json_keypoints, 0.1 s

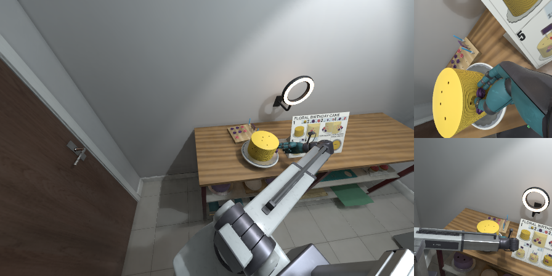R 326 -559 980, 51 83 -22, 55 -51 -66, 26, tips 13 25 122, 24 64 122, 6 68 123, -7 29 65, -17 31 57. Base. Camera 24 130 1655, 62 -33 -71, -47 -88 0
{"arm": {"points": [265.3, -658.9, 1006.2, 313.9, -547.4, 995.5, 339.0, -570.6, 965.2], "thumb": [13.2, 25.2, 121.7], "index": [24.2, 63.7, 122.4], "middle": [5.7, 68.2, 123.0], "ring": [-7.3, 29.1, 65.0], "little": [-17.2, 30.5, 56.7]}, "base": [0.0, 0.0, 0.000]}

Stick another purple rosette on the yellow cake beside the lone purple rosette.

{"arm": {"points": [265.3, -658.7, 1006.3, 313.5, -546.7, 996.2, 339.6, -570.9, 964.6], "thumb": [14.5, 23.4, 121.6], "middle": [5.7, 68.3, 123.0], "ring": [-7.3, 29.1, 64.7], "little": [-17.5, 30.2, 57.0]}, "base": [0.1, 0.0, 0.000]}
